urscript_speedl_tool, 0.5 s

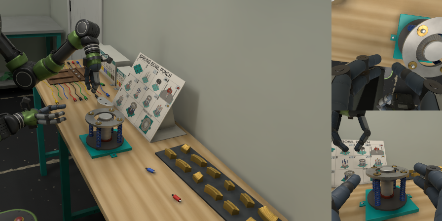R -351 624 1191, 95 -17 24, 23 -9 -97, 86, tips 0 -52 146, 12 51 146, -12 51 147. L -255 572 1324, -3 100 1, 51 3 -86, 16, tips 0 17 145, 12 -17 146, -12 -16 146. Base. Camera 783, 4 44 90, 100 -9 0

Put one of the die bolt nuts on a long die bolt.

speedl(in_tool([0.000, 0.000, 0.000, 0.00, 0.00, 0.00]), a=5) # right
rq_move(81) # right
set_thumb([0.000, 0.000, 0.000]) # right
set_index([0.000, 0.000, 0.000]) # right
set_middle([0.000, 0.000, 0.000]) # right
speedl(in_tool([0.083, -0.220, 0.017, 0.01, -0.05, -0.61]), a=5) # left
rq_move(224) # left
set_thumb([0.000, 0.003, 0.001]) # left
set_index([0.000, 0.000, 0.000]) # left
set_middle([0.000, 0.000, 0.000]) # left
set_base([0.000, 0.000, 0.000])
